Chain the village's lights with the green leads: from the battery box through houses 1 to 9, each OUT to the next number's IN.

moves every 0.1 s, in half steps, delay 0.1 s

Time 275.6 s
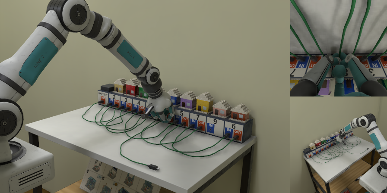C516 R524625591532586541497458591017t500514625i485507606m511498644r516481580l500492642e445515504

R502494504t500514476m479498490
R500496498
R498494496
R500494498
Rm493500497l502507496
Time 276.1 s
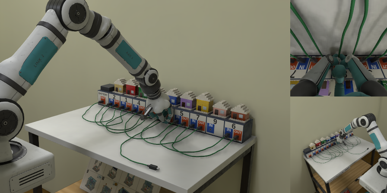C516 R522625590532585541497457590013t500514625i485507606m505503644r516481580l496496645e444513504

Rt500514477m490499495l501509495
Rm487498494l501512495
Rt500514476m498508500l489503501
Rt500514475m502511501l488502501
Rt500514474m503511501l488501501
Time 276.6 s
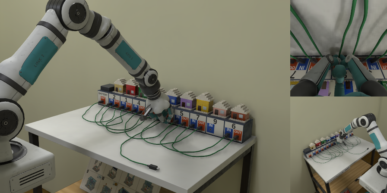C516 R522626590532585542497457590014t500514626i485508606m505503644r516481580l495496643e444513504

R504492500m503511501l489498500
Rt500514477m505510500l489493501
Rm506505501l497495502
Rm502500502l502499502
Rt500514476m500497502l508502501
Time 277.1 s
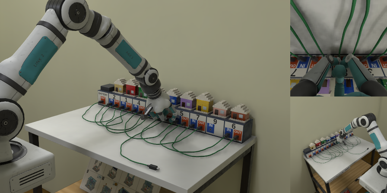C516 R523624590533585542496457590024t500514626i485508606m513517645r516481580l479492645e444513503

Rt500514475m498496501l507502501
Rt500514474l503501500
Rm499499500l499500500
Rt500514477l498500500
Ri495499487m500501500
R498496496l499501500
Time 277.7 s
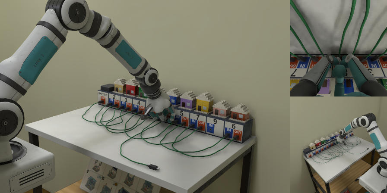C516 R523624590533585542496457590021t500514625i485507606m511514646r516481580l484494647e444513503

R488484483t500514476
R478472466500502500500t500514475
R473470443500512500500t500514474
R473478429500524500500
R479486426500530500500t500514477
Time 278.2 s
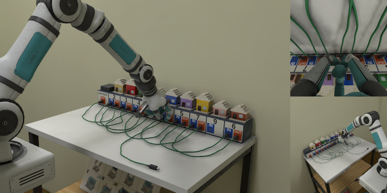C516 R518619579537584539504457590022t500514625i485507606m511515646r516481580l483495647e438506496

R483494427498532500500t500514477
R488500429498532500500
R488500429500534500500t500514476
R487498425500538500500t500514475
R486498417500540500500t500514474
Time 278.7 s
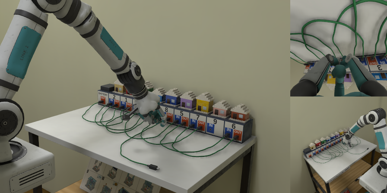C516 R514619562546585528528457586022t500514626i485508606m511515646r516481580l483495647e432501490

R485498403500546500500
R481498389500554500500t500514477
R480498378500562500500t500514477
R479500370500564502500
R480500367500566502500t500514476
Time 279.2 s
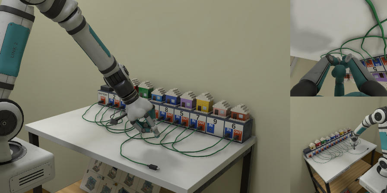C516 R509619530553585501568457559022t500514626i485508606m511515646r516481580l483495647e423495479

R480500367498566500500t500514475
R482500379498560500500t500514474
R485498393498552500500
R489498421498540500500t500514477
R492500449500526502500
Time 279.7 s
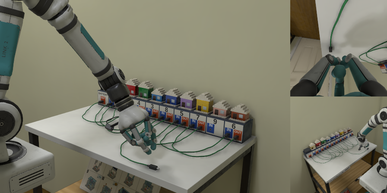C516 R505619501548585477587457522022t500514625i485507606m511515646r516481580l483495647e419493473

R497500474500514502500
Rt500514476
R500500498t500514475
Rt500514474
hold
Rt500514477
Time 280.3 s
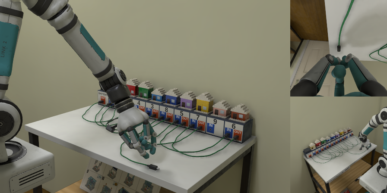C516 R504619496545585473589457514022t500514625i485507606m511515646r516481580l483495647e418493472

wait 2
R504520498500502500500t500514476
R508540497t500514475
R511546495500502500500t500514474
R511536493
R507520493t500514477
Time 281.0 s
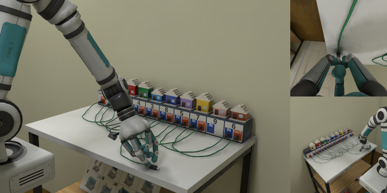C516 R506628495544585472590457513022t500514625i485507606m511515646r516481580l483495647e426495476

hold
R500500498
Rt500514476
Rt500514475
Rt500514474
hold
Rt500514477
Rm493491499l510503499
Rm487483487l520507487
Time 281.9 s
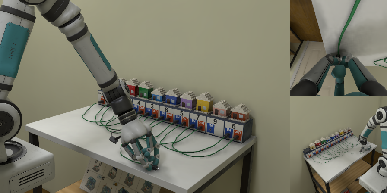C516 R507629495545585472589457513022t500514625i485507606m511515646r516481580l483495647e427495477

Rt500514476m487483487l521506487
Rt500514475m487484486l520507486
R500498498500502500500t500514474m484486485l519509485
Rm483487485l518511485
Rt500514477
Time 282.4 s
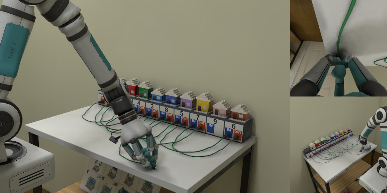C516 R507628495544585471590457512017t500514625i485507606m509506643r516481580l491494644e427495477

Rm483488486
hold
hold
R500480498500492500500
R500460500500484500500
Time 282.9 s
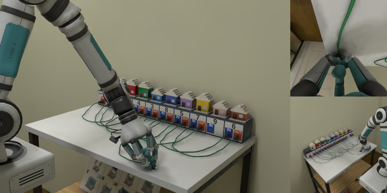C516 R507628495544585472590457513017t500514626i485508606m509507643r516481580l491494644e427495477

R512450513500468498500
R530454533500452498500
R556472564500444500500
R575490588500442500500
R584500597500442498500
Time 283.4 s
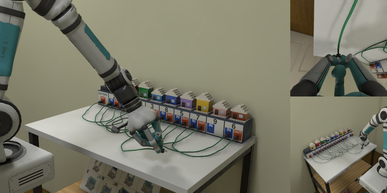C516 R515618506552585490578457546017t500514625i485507606m509507643r516481580l491494644e421493472

R581500593502444498500
R570500580502450498500
R558500568502458498500
R549498557502466498500
R544498547502470498500
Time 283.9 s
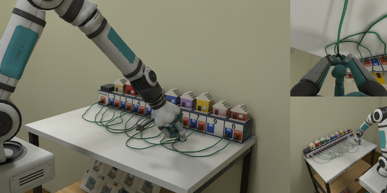C516 R534619529552584514550456575017t500514625i485507606m509507643r516481580l491494644e434499479

R539498544500472498500
R537498542500472498500
R537500544502472500500
R540500546502472500500
R546500551502468498500
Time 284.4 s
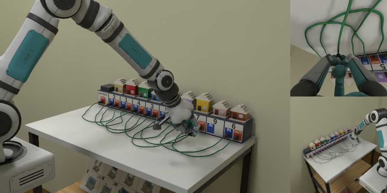C516 R545619541547584527529456585017t500514625i485507606m509507643r516481580l491494644e444504484

R549502557500464498500
R549510555500462500500
R542518549502464500500
R532522534502470498500
R520518520502480498500
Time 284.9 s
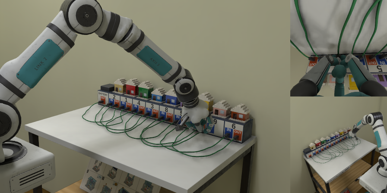C516 R557622556537583541502455589017t500514626i485508606m509507643r516481580l491494644e457514489

R509508509500490500500
R500500502500496500500
hold
hold
hold
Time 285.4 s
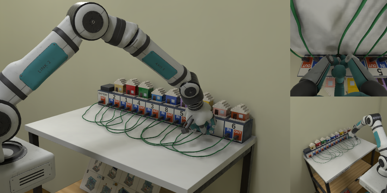C516 R559624558534583544495455589017t500514625i485507606m509507643r516481580l491494644e461518490

R505498505
R510496513
R510498515
R510498513
R507496511
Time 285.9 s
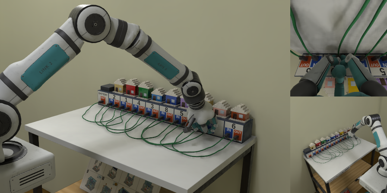C516 R562624561534583544495455589017t500514625i485507606m509507643r516481580l491494644e462520492

R507496511
R505498509
R507498509
R507498511
R507500511
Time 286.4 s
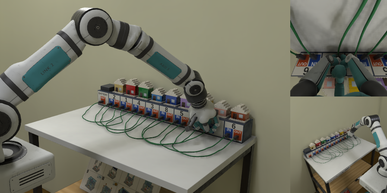C516 R563624563534583543495455589017t500514626i485507606m510504642r516481580l492492643e463522493

R507500509
R505500507
R500500504
R498500500
hold
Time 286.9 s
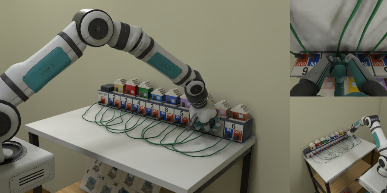C516 R564624563534583544495455589017t500514626i485507606m511503642r516481580l493491643e464523493

hold
R500500502
hold
Rm497501497l501504496
Rm506508500l490497500
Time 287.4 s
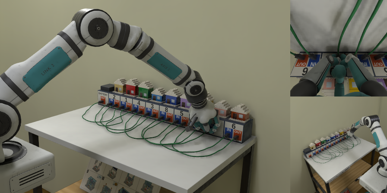C516 R563624563534583544495455589017t500514625i485507606m510504642r516481580l493491643e464523493

Rm506509500l490497500
Rm506509499l490497499
Rt500514475m503508503l493500502
Rt500514474m498504504l498503503
Rm493498502l501504503
